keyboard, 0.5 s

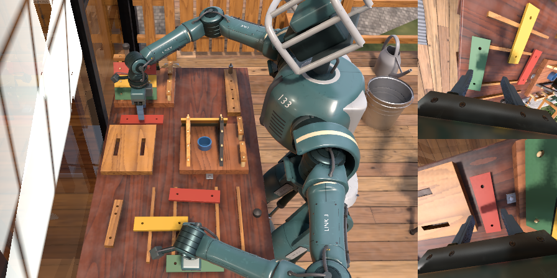R -227 1047 1141, 0 100 -4, -3 4 100, 59. L -25 1012 556, 0 92 40, 0 -40 92, 62. Base. Camera 1098, 1 72 69, 100 -2 0

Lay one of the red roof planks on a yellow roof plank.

R> a3 f13 w1 i1
